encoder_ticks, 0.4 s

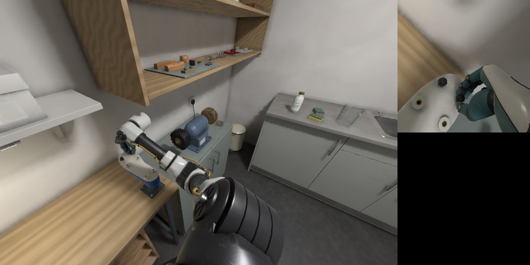R joints 30 35 91 34 -83 1, 551 -432 1023, 0 1 -100, 100 -1 0, 9, tips 12 33 124, 24 57 125, 6 59 125, -10 40 63, -21 40 56. Torso joints 417. Base. Camera 28 -86 1535, 31 -74 -60, -92 -39 0
2386,2441,3089,2439,1099,2064,9,12,33,124,24,57,125,6,59,125,-10,40,63,-21,40,56,417,0,0,2048

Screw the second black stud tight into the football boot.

2398,2334,3090,2137,1041,2337,0,19,54,117,22,47,121,6,48,120,-10,40,59,-21,40,53,417,0,0,2048
